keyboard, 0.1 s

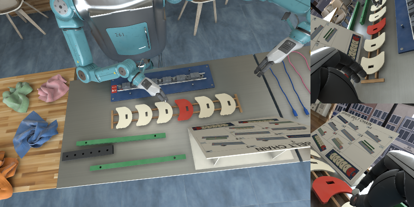R -18 652 286, 51 83 -21, 51 -49 -71, 2, tips 14 35 125, 16 59 126, 7 44 68. L 412 581 381, 0 100 0, 75 0 67, 56, tips 15 -11 124, 21 -82 126, 4 -83 125. Base. Camera 736, -9 93 37, 100 10 0

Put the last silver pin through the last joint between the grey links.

R> d17 f1 w21 i5 e3 l3 x1
